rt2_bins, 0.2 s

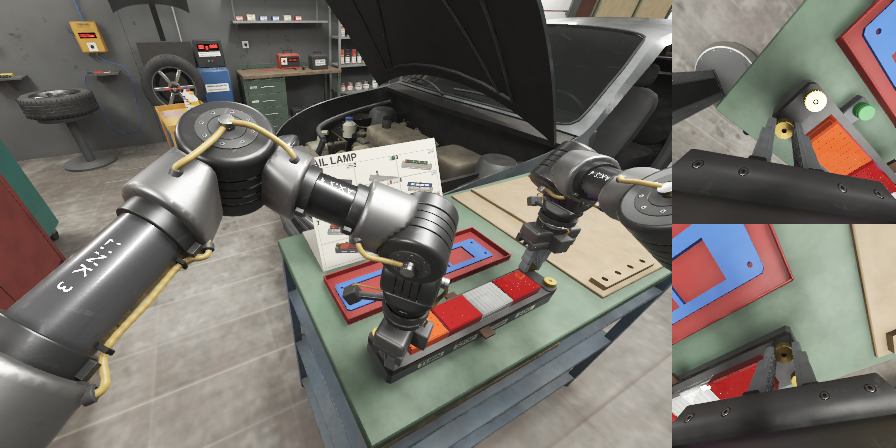R 690 -401 68, 0 0 -100, 32 -95 0, 23. L 419 -61 68, 0 0 -100, 90 -44 0, 23. Base. Camera 137 10 556, 80 10 -59, 12 -99 0

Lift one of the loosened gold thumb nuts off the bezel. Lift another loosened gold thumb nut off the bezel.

0 128 128 130 128 128 171 255 128 128 130 129 128 171 255 128 128 128
